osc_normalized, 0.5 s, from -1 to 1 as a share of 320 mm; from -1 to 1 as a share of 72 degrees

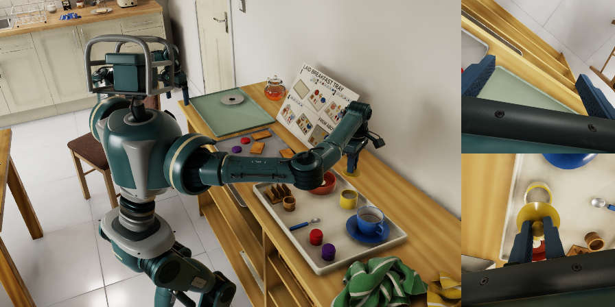R 494 -480 169, 1 0 -100, -99 -11 -1, 16. L 420 332 215, 0 0 -100, -1 100 0, 110. Base. Camera -550 -1000 976, 58 61 -55, 69 -72 -6

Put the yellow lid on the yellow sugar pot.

[0.001, -0.008, -0.247, 0.000, 0.000, 0.000, 0.81, 0.000, 0.000, 0.000, 0.000, 0.000, 0.000, -1.00, 0.000, 0.000, 0.000]
